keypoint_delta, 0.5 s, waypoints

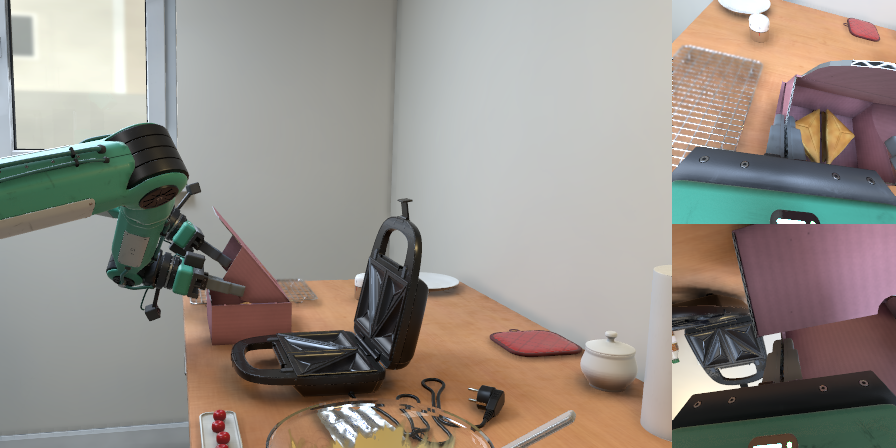R -183 312 1288, 94 28 19, -19 -3 98, 1. L -237 290 1459, 78 59 21, 26 -2 -96, 2. Base. Camera 418, 0 14 99, 100 -2 0

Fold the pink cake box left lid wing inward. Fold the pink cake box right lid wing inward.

R498505500502494496500494505 L497505500513497461494497538
